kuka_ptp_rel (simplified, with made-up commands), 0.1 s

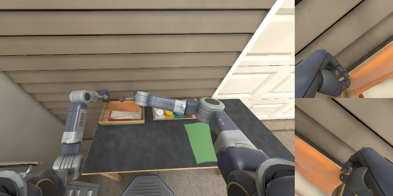R joints 9 71 -90 77 28 -63 76, 598 59 135, 17 11 -98, 98 10 18, 0, tips 13 48 122, 16 61 124, 7 45 63, -10 43 56, -22 42 51. L joints 39 36 -35 88 30 -71 -2, 605 259 150, 16 -10 -98, -98 10 -17, 0, tips 15 -38 123, 17 -52 124, 7 -45 62, -10 -43 56, -22 -42 51. Torso joints 609. Base. Camera 115 -2 671, 70 -3 -72, -4 -100 0

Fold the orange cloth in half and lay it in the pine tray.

R: PTP_REL {A1 -0.08, A2 0.50, A3 0.34, A4 -0.07, A5 0.32, A6 -0.30, A7 -0.49}
L: PTP_REL {A1 -0.29, A2 0.63, A3 0.21, A4 -0.13, A5 0.15, A6 -0.14, A7 0.25}
